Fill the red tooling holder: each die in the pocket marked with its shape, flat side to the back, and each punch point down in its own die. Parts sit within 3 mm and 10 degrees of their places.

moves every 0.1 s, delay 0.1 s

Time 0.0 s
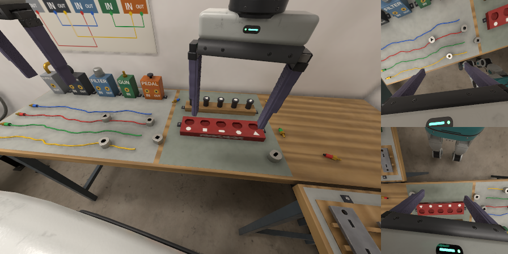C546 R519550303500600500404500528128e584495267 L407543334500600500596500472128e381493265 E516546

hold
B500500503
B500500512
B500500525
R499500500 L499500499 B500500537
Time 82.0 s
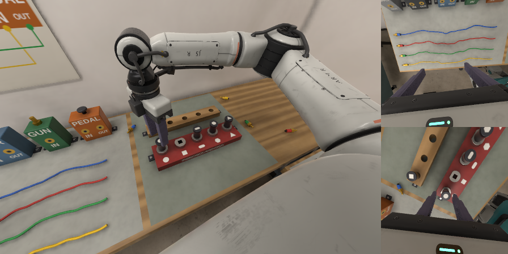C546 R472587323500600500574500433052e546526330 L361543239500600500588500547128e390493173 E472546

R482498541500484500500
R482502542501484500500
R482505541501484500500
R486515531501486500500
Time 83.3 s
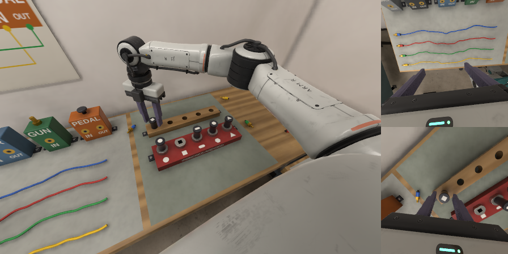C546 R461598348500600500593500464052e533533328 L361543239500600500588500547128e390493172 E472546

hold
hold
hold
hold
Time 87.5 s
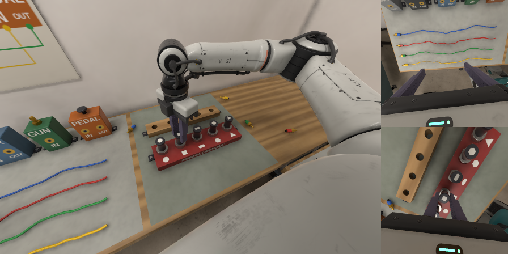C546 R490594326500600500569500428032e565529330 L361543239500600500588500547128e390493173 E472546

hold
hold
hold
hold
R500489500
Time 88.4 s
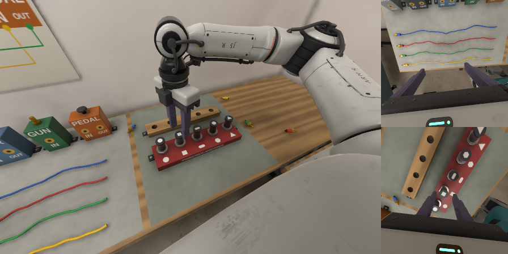C546 R491580324500600500569500428052e565523329 L361543239500600500588500547128e390493172 E472546

R511469479
R512481478
R510492482
R506498490
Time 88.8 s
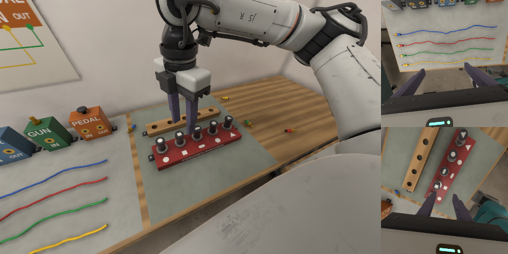C546 R495571315500600500569500428052e568519328 L361543239500600500588500547128e390493173 E472546

R502500497
hold
hold
R500500500
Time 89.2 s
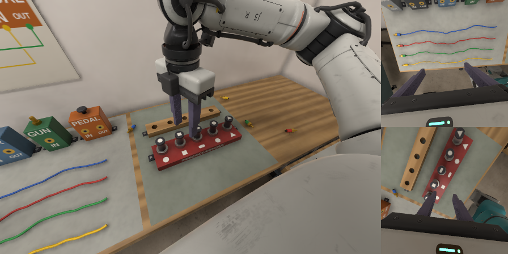C546 R496571315500600500569500428052e568519328 L361543239500600500588500547128e390493172 E472546

hold
hold
hold
hold
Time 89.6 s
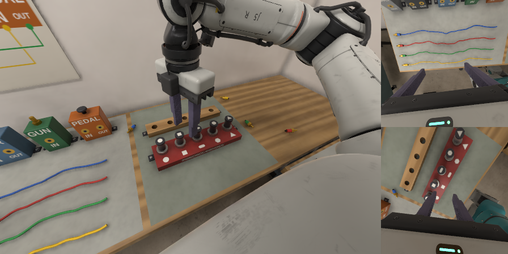C546 R496571315500600500569500428052e568519328 L361543239500600500588500547128e390493172 E472546

hold
hold
hold
hold
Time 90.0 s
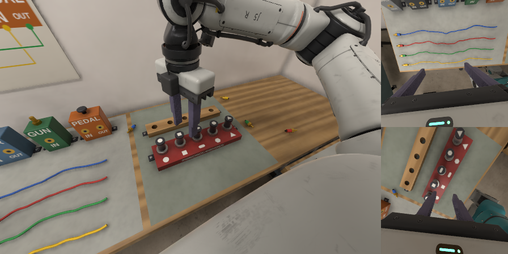C546 R496571315500600500569500428052e568519328 L361543239500600500588500547128e390493172 E472546

done
